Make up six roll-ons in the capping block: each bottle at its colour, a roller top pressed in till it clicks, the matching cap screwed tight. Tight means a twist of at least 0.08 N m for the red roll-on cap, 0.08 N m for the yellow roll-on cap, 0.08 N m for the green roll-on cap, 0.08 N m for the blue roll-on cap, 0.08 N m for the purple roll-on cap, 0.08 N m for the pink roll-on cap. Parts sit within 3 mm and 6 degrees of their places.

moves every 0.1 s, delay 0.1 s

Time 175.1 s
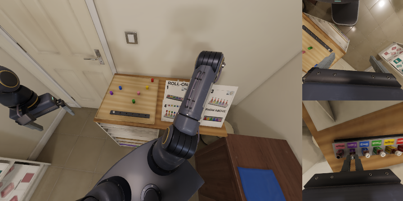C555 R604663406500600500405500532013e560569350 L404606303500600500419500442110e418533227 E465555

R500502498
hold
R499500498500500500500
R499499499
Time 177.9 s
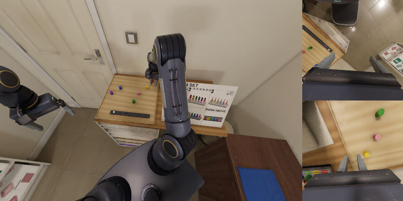C555 R503655399500600500406500533027e516549338 L404606303500600500419500442110e418533227 E465555

R454499470
R456500470e477496484
R456500470
R456499470
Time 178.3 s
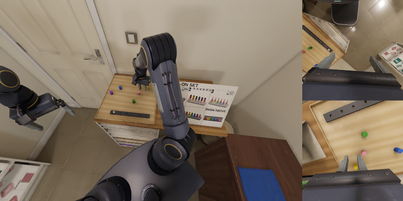C555 R483655386500600500406500533027e507546331 L404606303500600500419500442110e418533227 E465555

R455499468
R455499469
R456499470
R455499469
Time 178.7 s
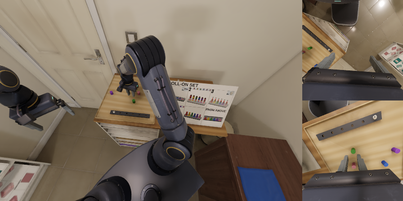C555 R463655373500600500406500533027e498545324 L404606303500600500419500442110e418533227 E465555

R456500471
R456502472
R456509472500501501500
R459518475
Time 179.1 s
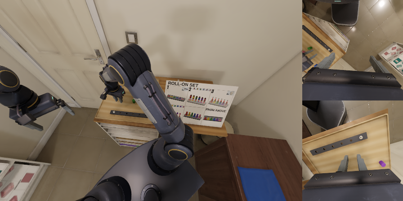C555 R444656360500600500406500533027e487547317 L404606303500600500419500442110e418533227 E465555

R471527484
R482532490
R493529496
R499522499
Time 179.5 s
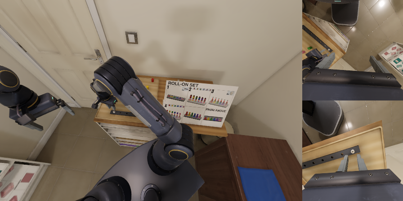C555 R432668354500600500406500534027e476555315 L404606303500600500419500442110e419533227 E465555

R501513499
R501507499
hold
R501500500
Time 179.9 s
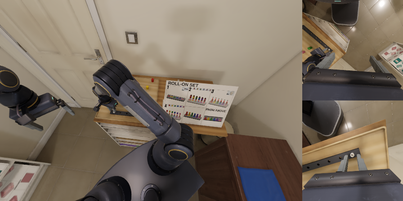C555 R432673354500600500406500534027e473559317 L404606303500600500419500442110e419533227 E465555

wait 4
R502500500
R503500501
hold
R501499500
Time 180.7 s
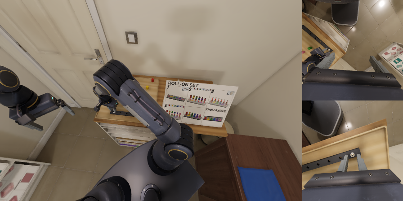C555 R432674354500600500406500534027e473559317 L404606303500600500419500442110e419533227 E465555

hold
R501500499
R501505500
R502509500
R502511500
R501510499
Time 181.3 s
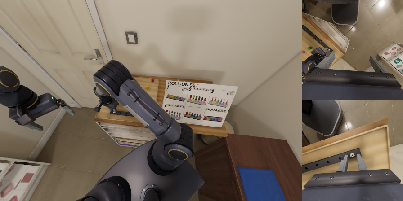C555 R432675354500600500406500534027e472560318 L404606303500600500419500442110e419533227 E465555

R501507500
R501503500500500500500
hold
hold
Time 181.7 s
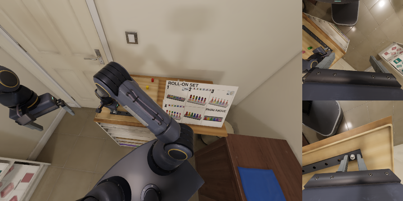C555 R433679354500600500406500534027e471562319 L404606303500600500419500442110e419533227 E465555

R501500499500500500473
hold
R501499500
hold
hold
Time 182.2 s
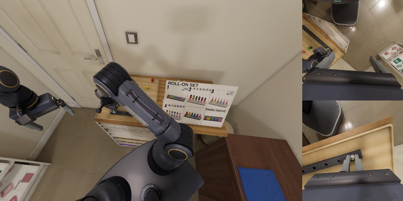C555 R432679354500600500406500534013e471562319 L404606303500600500419500442110e419533227 E465555

hold
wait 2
R501489499
R501477500
R504463503
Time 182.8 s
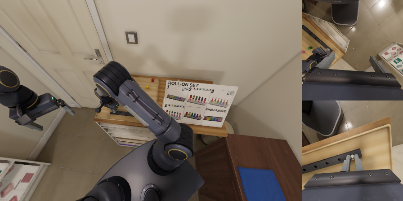C555 R432676354500600500406500534013e472561318 L404606303500600500419500442110e419533227 E465555

R508455507
R517455514
R525462523
R533476531
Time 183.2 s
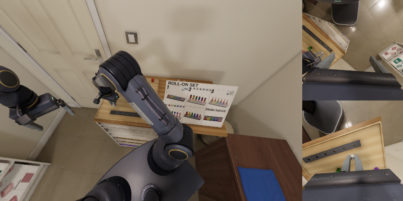C555 R437658359500600500406499534013e480551316 L404606303500600500419500442110e419533227 E465555

R539488536
R543496536
R543499535
R543500534
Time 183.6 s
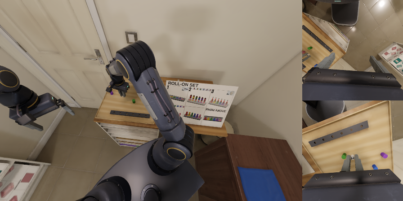C555 R452653373500600500406500534013e491548323 L404606303500600500419500442110e419533227 E465555

R544499534
R544499532
R547499532
R547500530
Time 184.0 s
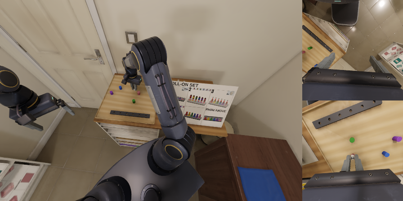C555 R471653388500600500406500534013e500549331 L404606303500600500419500442110e418533227 E465555

R548500529e517506516
R548499527
R549499526501499500500
R551499523
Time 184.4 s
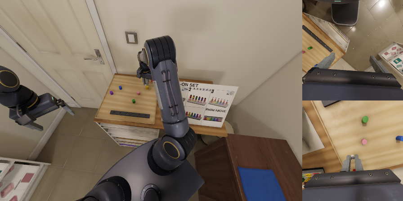C555 R494654402500600500406500533013e508551338 L404606303500600500419500442110e418533227 E465555

R552499522
R553499520
R552499516
R552499513
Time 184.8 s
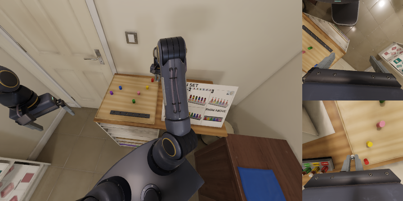C555 R517654412499600500405499533013e519554344 L404606303500600500419500442110e418533227 E465555

R554499512
R553499509
R555499506500500499500
R555499502
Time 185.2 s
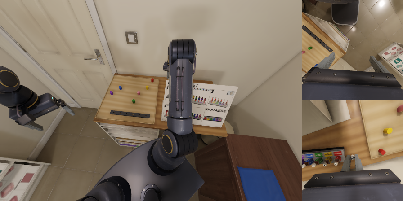C555 R540654417499600500405499533013e529557348 L404606303500600500419500442110e418533227 E465555

R556500500
R555499497
R553499494
R555499491
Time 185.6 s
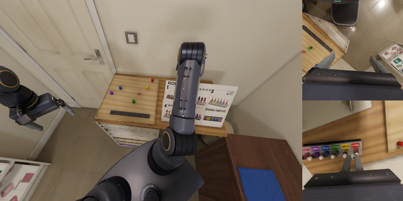C555 R564654417500600500405500533013e540560350 L404606303500600500419500442110e418533227 E465555

R554499489
R555499487
R554499484
R551499482
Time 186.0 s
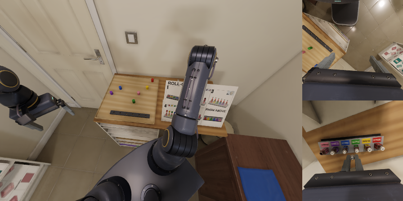C555 R586654413500600500405500533013e551564350 L404606303500600500419500442110e418533227 E465555

R551499480500499500500
R545500480
R540501481
R527507486
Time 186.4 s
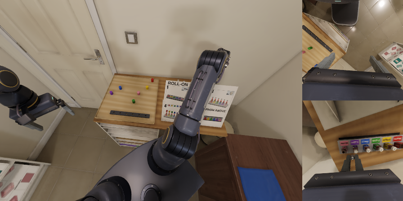C555 R609654405500600500405500532013e562567348 L404606303500600500419500442110e418533227 E465555

R514512492
R505512496
R502508498
R500504498
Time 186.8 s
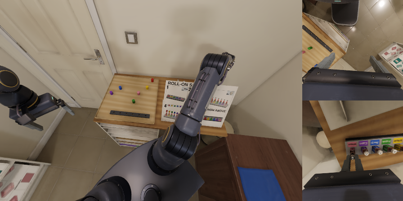C555 R615658402500600500405500532013e566571348 L403606303500600500419500442110e418533227 E465555

hold
R499499499
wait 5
R499499498
hold
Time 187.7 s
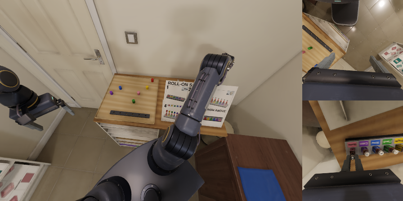C555 R615660402500600500405500532013e566571349 L404606303500600500419500442110e418533227 E465555

R499499498
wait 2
R500500499
R501502500
R501505499
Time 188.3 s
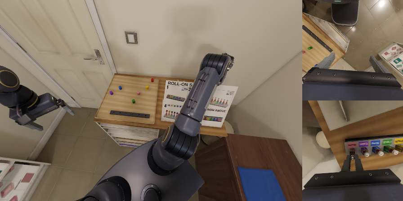C555 R615660402500600500405500532013e566571349 L404606303500600500419500442110e418533227 E465555

R500507499
R499508499
R500508499
R500507498
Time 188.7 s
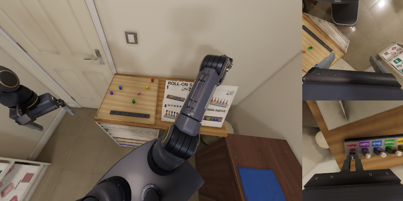C555 R615663402500600500405500532013e567573349 L404606303500600500419500442110e418533227 E465555

R500508498
hold
hold
R499501498
R499495498
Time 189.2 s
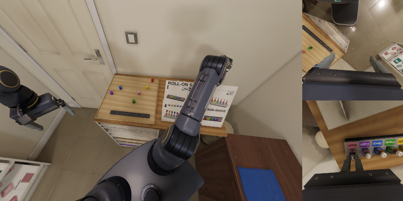C555 R616664403500600500405500532013e567574350 L404606303500600500419500442110e418533228 E465555

R500494498
hold
hold
hold
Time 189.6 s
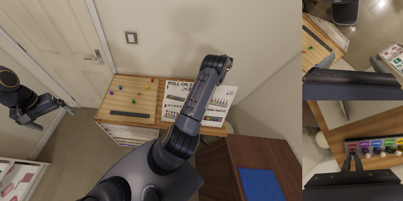C555 R615663402500600500405500532013e567573349 L404605303500600500419500442110e418533227 E465555

R500501499
R499502499500500500514
R499502499
hold
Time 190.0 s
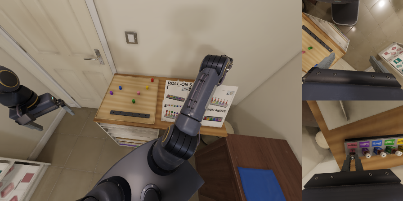C555 R615663402500600500405500532013e567573349 L403606303500600500419500442110e418533227 E465555

R500499498
R500497498500500500515
R500488499500499500500
R496480500501498500500
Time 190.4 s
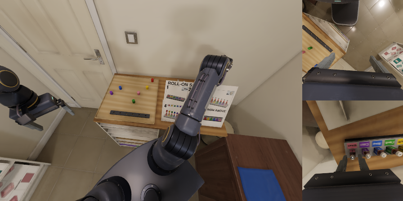C555 R615664402500600500405500532034e567573349 L403606303500600500419500442110e418533227 E465555

R482479504501497500500
R467482508500496500500e479484501
R456489511499496500500
R450496512500496500500
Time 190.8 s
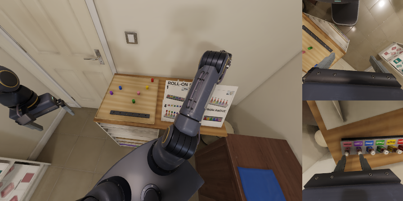C555 R610656404500600500404500528042e562567348 L403606303500600500419500442110e418533227 E465555

R448499511500495500500
R448498511500495500500
R449499511500496500500
R449500510500496500500
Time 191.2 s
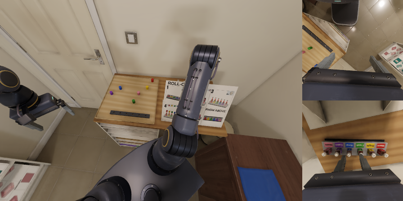C555 R586655410500600500402500521042e551561348 L404606303500600500419500442110e418533227 E465555

R447499511500495500500
R447498511500495500500
R449499511500496500500
R448499512500496501500
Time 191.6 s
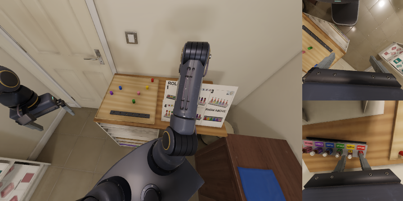C555 R563655415500600500401500514042e541559349 L404606303500600500419500442110e418533227 E465555

R448499513500495501500
R448499513500495500500
R449499515500496500500
R451499516501496500500
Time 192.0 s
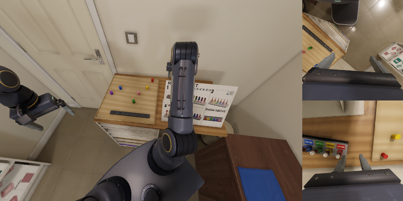C555 R541655421500600500400500508042e532561351 L404606303500600500419500442110e418533227 E465555

R452499517501495500500
R452500519500495500500
R453507521500496501500
R457515521500496501500
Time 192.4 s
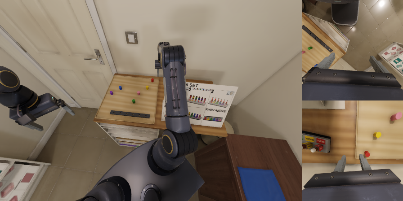C555 R519655429500600500400500501042e522568356 L404606303500600500419500442110e418533227 E465555

R469524516500496500500
R480530510501496500500
R491527505501497500500
R497520501
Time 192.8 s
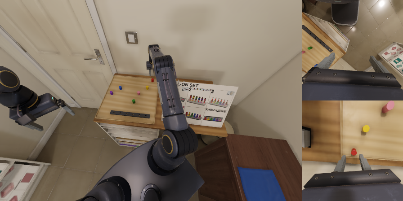C555 R505665436500600500400500495042e515583362 L404606303500600500419500442110e418533226 E465555

R500513499
R501506499
R500502499
R500500499
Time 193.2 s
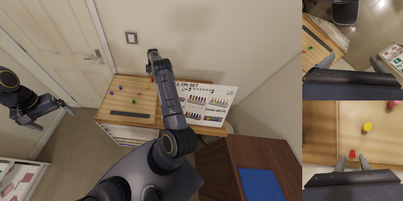C555 R504671437500600500400500494042e514587363 L404606303500600500419500442110e418533226 E465555

hold
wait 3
R501499499
hold
hold
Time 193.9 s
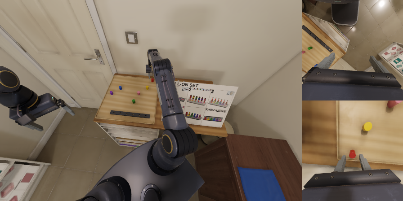C555 R504672437500600500400500494042e514587363 L404606303500600500419500442110e418533227 E465555

R500499498
hold
R500500499
R500504499
R501510498
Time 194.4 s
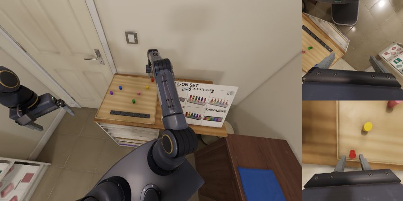C555 R504672437500600500400500494042e514587363 L404606303500600500419500442110e418533227 E465555

R501515499
R500517499
R500512499500499501500
R500504499
